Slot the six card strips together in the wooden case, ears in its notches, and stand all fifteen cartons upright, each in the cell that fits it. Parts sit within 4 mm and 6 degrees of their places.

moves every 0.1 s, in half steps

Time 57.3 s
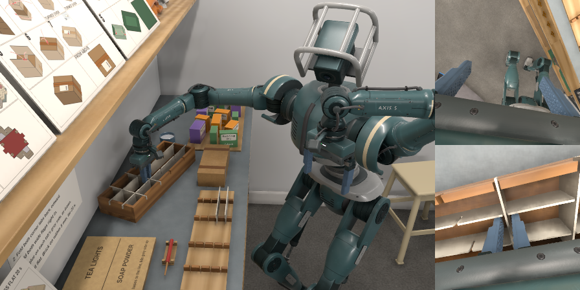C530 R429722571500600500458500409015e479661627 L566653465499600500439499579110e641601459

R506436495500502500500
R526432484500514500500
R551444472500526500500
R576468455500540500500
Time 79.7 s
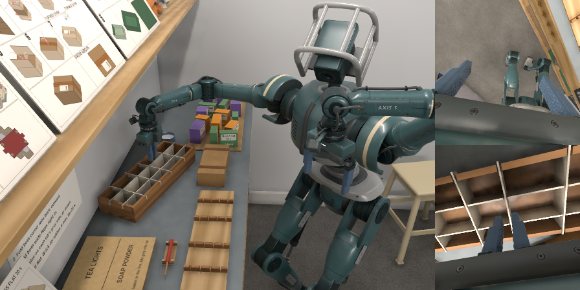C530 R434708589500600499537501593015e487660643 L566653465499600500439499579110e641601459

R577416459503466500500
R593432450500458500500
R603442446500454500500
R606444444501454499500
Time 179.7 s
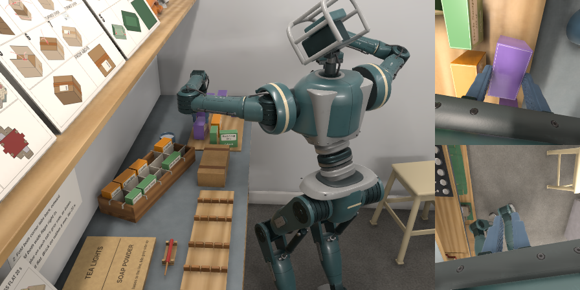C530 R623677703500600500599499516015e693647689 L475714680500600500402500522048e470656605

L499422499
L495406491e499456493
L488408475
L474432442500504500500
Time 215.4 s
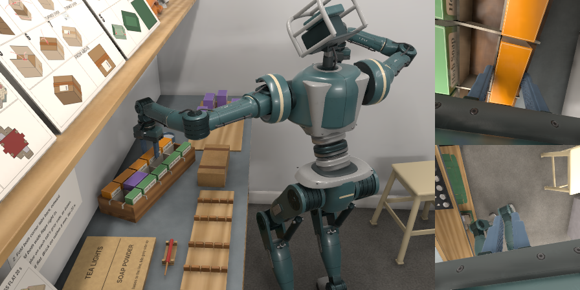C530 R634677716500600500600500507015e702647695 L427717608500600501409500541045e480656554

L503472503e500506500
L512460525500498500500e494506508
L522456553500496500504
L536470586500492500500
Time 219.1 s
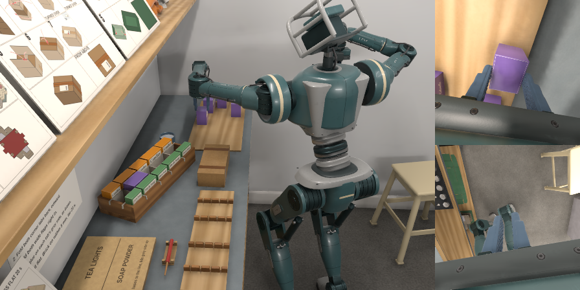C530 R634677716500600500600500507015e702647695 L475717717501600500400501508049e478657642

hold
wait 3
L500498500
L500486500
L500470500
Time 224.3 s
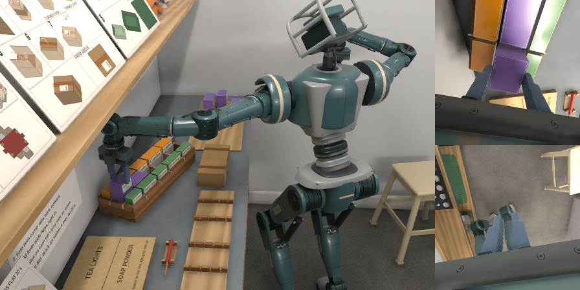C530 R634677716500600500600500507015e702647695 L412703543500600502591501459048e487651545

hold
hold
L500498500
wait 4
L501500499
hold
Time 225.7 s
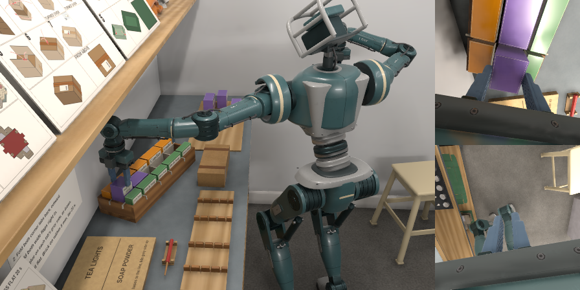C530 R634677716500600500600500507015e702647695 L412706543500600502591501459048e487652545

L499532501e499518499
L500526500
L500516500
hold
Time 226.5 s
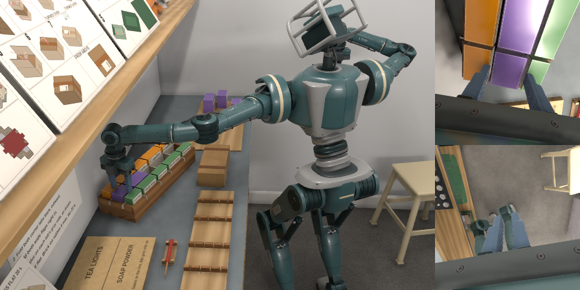C530 R634677716500600500600500507015e702647695 L412712543500600502591501458055e487655545

L500498500
L503488503
L509478510500506500500
L527478535500518500500
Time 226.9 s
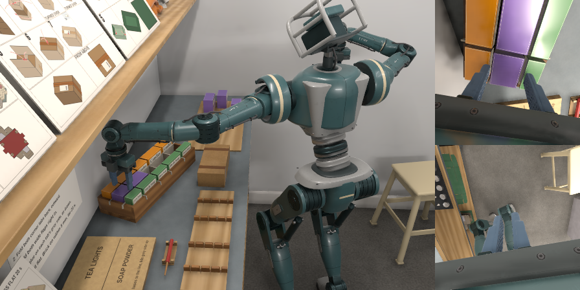C530 R634677716501600500600499507015e702647695 L413709545500600502589501455055e488654544

L544482563500532500503
L561488585500544500500e543502464
L569492596500550500500
L575494602500552500500
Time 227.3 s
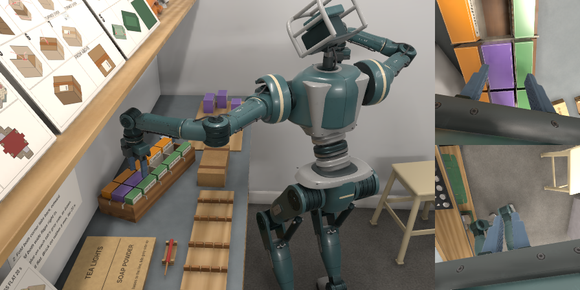C530 R634677716501600500600499507015e702647695 L426707563499600501570501429058e496653537

L576494604501554499500
L576494604501554499500e512502492
L575494605501554499500e501504499
L576494607501554499500e490506507
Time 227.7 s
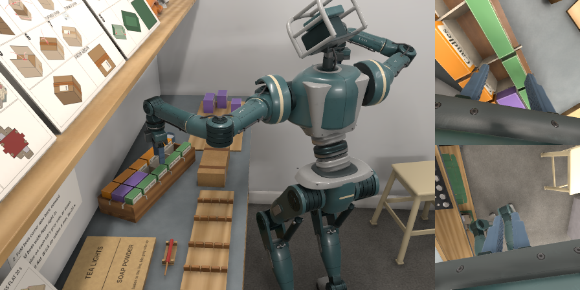C530 R634677716500600500600499507015e702647695 L442705585500600501538501407058e499653535

L576494607501556499500e481506512
L575496605500556500500e472504520
L575494605500554500503e463502528
L575494605501554499500e454502539
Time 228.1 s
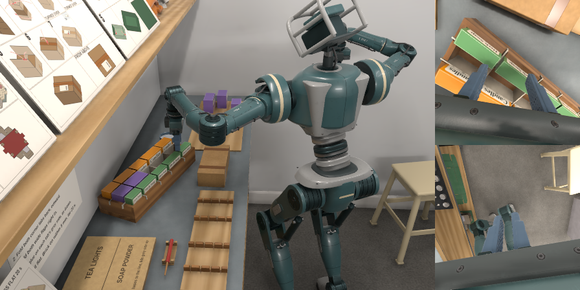C530 R635677716501600500600499507015e702647695 L458704607499600501498501400061e493653539

L576494604501554499500e447498552
L576494604500554500500e438502565
L575494602500554500500
L573492604501554499500
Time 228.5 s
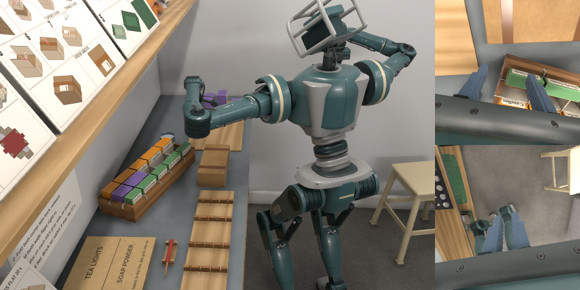C530 R634677716500600500600499507015e702647695 L474702630499600501459500409061e481653552

L573494604500554497500
L575494602500554500500
L575494602500552500503
L575494602501552499500
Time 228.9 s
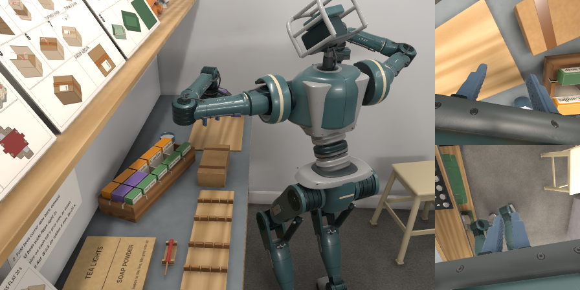C530 R634677716501600500600499507015e702647695 L490701652500600500427500432064e468654577

L573494604501554499500
Re500500500 L572492602500554500500e490498640
L573492604500554500500e504494640
L573492604501552499500
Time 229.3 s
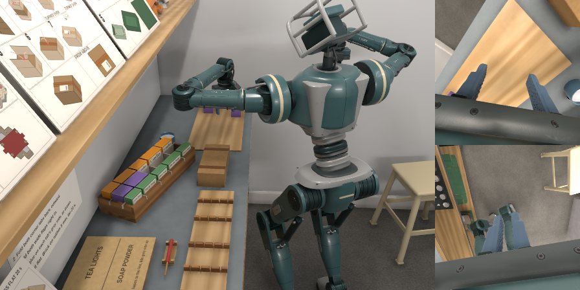C530 R634677716501600500600499507015e702647695 L506699674500600500406500466064e466654608

L573494604501552499500
L572494602503552500500
L571494598503552500503
L560494583500544500500
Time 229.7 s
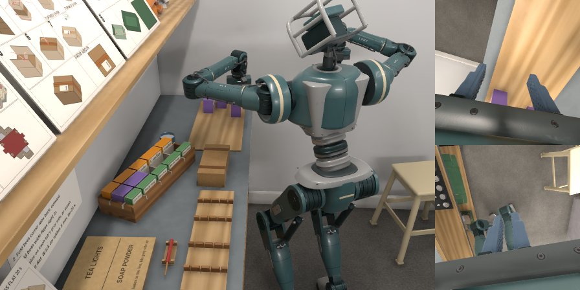C530 R634677716501600500600499507015e702647695 L522698695500600500400500503067e474654634

L547496569500536500500
L536498554503528500500
L528498542503520500500
L516498523501512499500
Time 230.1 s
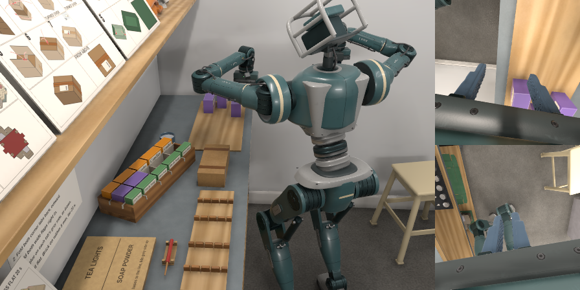C530 R634677716501600500600499507015e702647695 L529698706500600500402500522067e482653647

hold
L499500501
hold
hold
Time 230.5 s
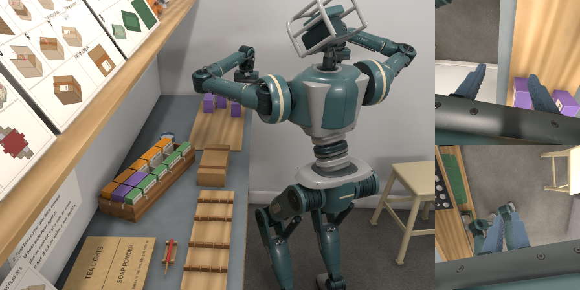C530 R634677716500600500600500507015e702647695 L529698706501600500403501523067e482653648

B507496504
B519490510
B534483517
B545478522
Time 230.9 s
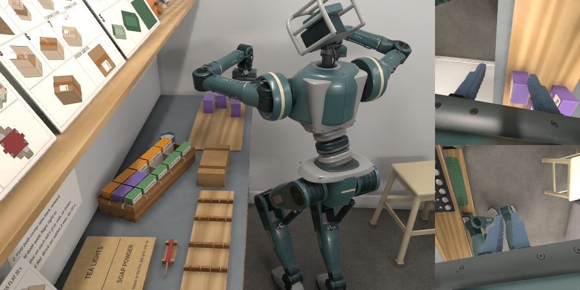C530 R632677728500600501599500510015e701647706 L527697714501600501402500519067e482653653

B551475525
B552475526
B549476525
B542480522
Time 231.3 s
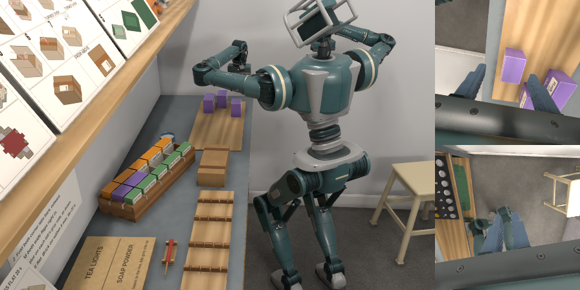C530 R625677754500600500598499518015e695647737 L521698733501600500401501512067e482653668

B531485516
B518491509
hold
hold
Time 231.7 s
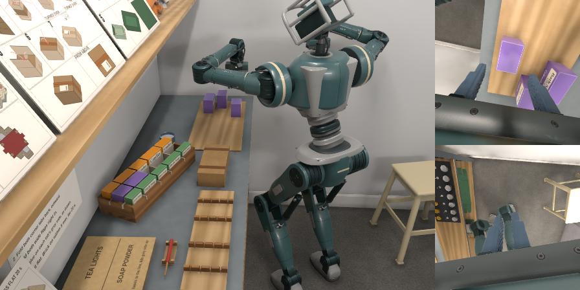C530 R623677762500600500598500520015e692647750 L519698738501600500400501510067e481653674

hold
hold
hold
hold
hold
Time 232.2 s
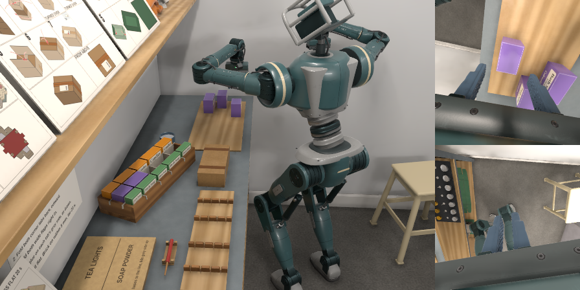C530 R623677761500600500598500520015e692647750 L519698738501600500400500510067e481653674

L500510500500500500495
L499522501
L497540500
L496552501
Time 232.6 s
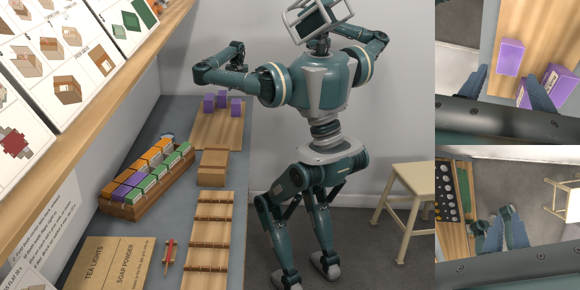C530 R623677761500600500598500520015e692647750 L519702738500600500400500510062e481655674

L497558503500498500500
L497554503
L499546501
L497536500
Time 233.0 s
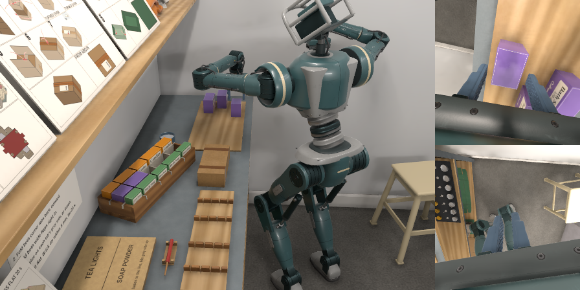C530 R623677761500600500598500520015e692647750 L518713738500600500400500509062e481661673

L499524501
L500514500
hold
L500502500500500500478
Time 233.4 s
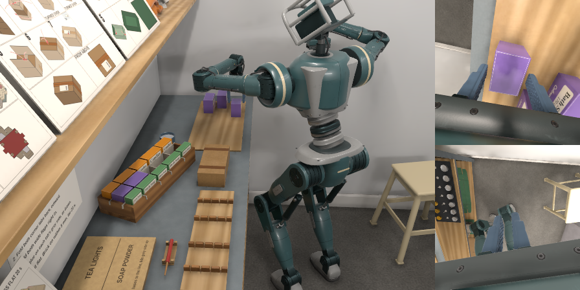C530 R623677761500600500598500520015e692647750 L518717738500600500400500509062e481662673

L500500500
hold
hold
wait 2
L500498500
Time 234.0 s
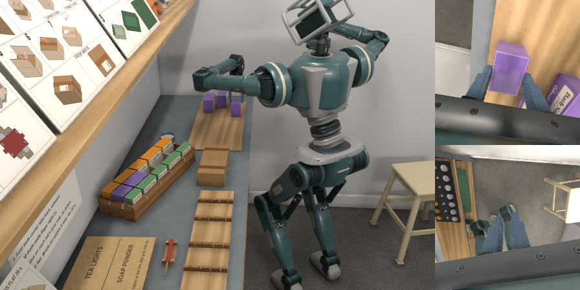C530 R623677761500600500598500520015e692647750 L518717738500600500400500509048e481662673

L500488500
L500472500
L500446500
L499424499
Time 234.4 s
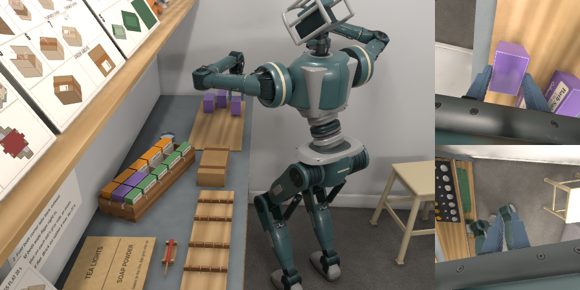C530 R623677761500600500598499520015e692647750 L518711738500600500400500509048e481660673

L493408493
L488408481
L472430449499504501500
L455458419499506501500
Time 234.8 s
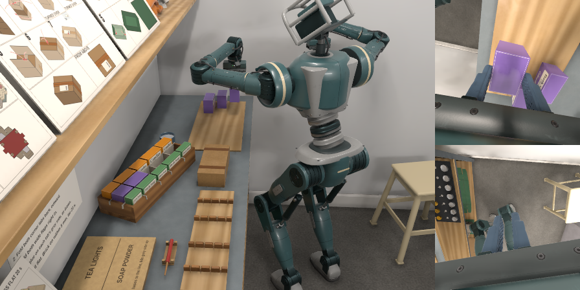C530 R623677761500600500598500520015e692647750 L515693733500600500400500510048e478652669

L442482398500506500500
L438494394500506500500
L438500391500506500500
L438500391497506500500
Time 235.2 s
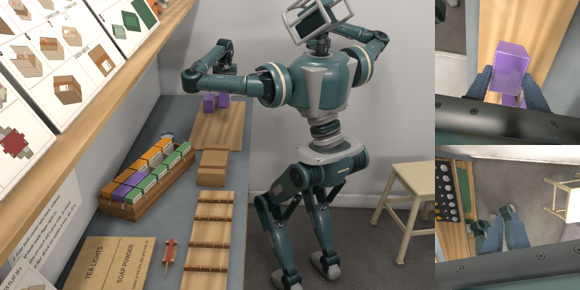C530 R623677761500600500598500520015e692647750 L503691711500600501401500514048e470653645

L440500390497508500500
L438502391499508499500
L438502391500506500500
L438500391499506501500
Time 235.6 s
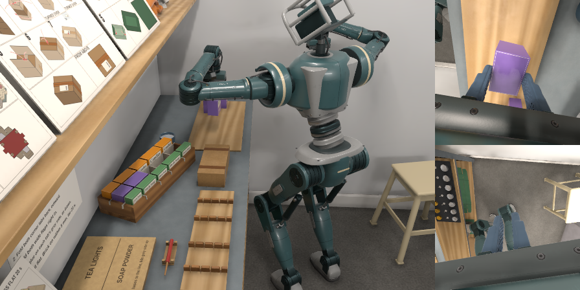C530 R622677761500600500598500520015e692647750 L489691688500600501402500519048e471653616

L439500393499506501500
L439500393499506499500
L438498391500506500500e557502393
L438498391499508501500e559508408
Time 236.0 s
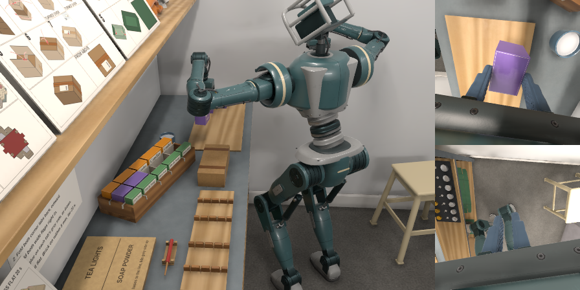C530 R623677761500600500598500520015e692647750 L476691664500600501403500524048e482653591

L439500393499508501500
L439500393499506499500
L438500391499506499500e563488439
L438500391499506501500e559474452
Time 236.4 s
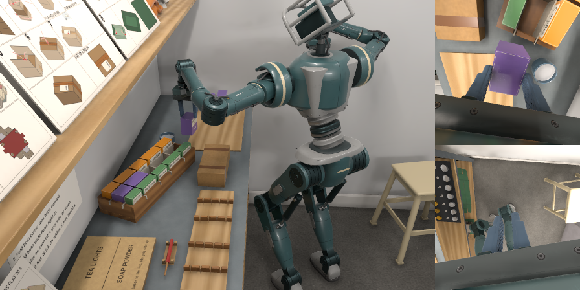C530 R622677761500600500598500520015e692647750 L463691641501600501404501529048e496653575

L439498393499508501500e553470460
L438496394499508501500e541484471
L437498393500506500500
L437502393500506500500
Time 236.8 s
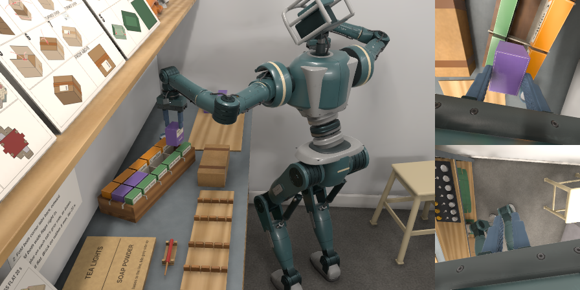C530 R623677761500600500598499520015e692647750 L450691618501600501406500534048e505649568

L438500394499508501500
L439498395499508501500e506500497
L442500398499506501500e493506504
L447500407499506501500
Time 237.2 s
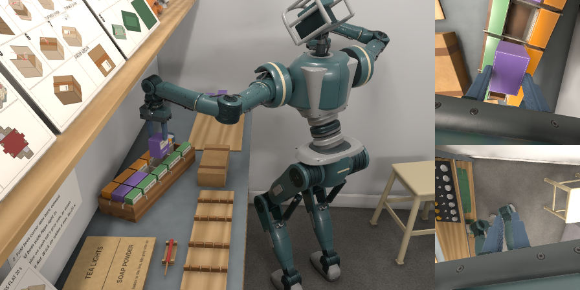C530 R623677761500600500598500520015e692647750 L438691595501600501408500538048e506649568

L456504426
L466508445499504501500
L477512466
L488512484
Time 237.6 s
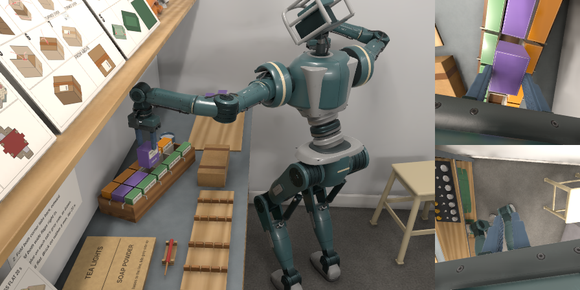C530 R622677761500600500598500520015e692647750 L430693582500600501409500541048e504649569

L495508494
hold
hold
hold
L500508503
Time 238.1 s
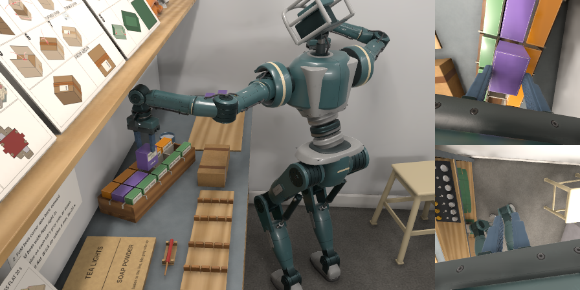C530 R623677761500600500598499520015e692647750 L430694581500600501409500541048e503649570

L501520504499502499500
L501528504
L500532503
L500528500
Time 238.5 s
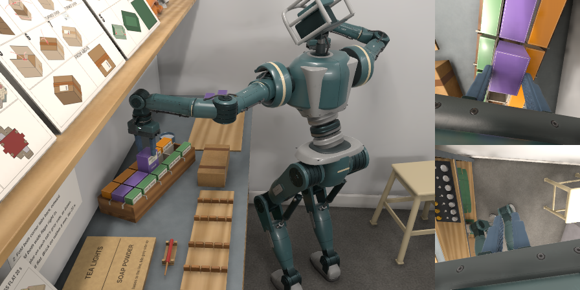C530 R623677761500600500598500520015e692647750 L430700582501600500409501542048e503650570

L500520500
L500514500
L500510500
Le500508500
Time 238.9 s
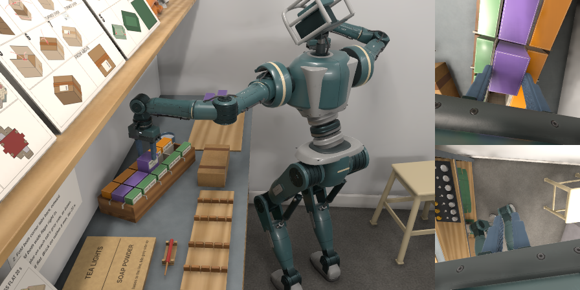C530 R623677761500600500598500520015e692647750 L430703582500600500409500542048e503650569

hold
hold
hold
L500512500
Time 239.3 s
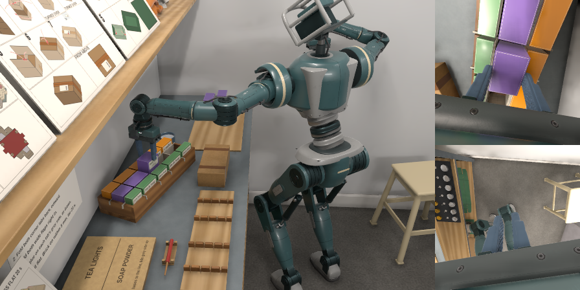C530 R622677761500600500598500520015e692647750 L430703582500600500409500542048e503651569

L501526501
L501532501
L500532500
L500524500
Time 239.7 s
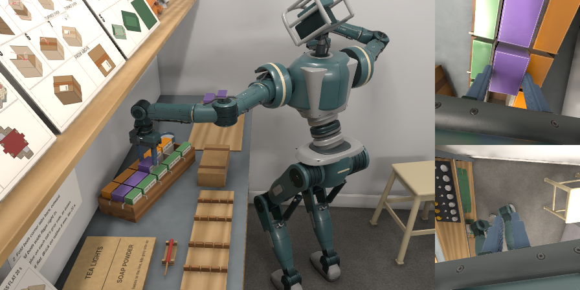C530 R622677761500600500598500520015e692647750 L430710582500600500409501542048e503652569

L500516500
hold
L500502500501500499510
L500500500501500499507
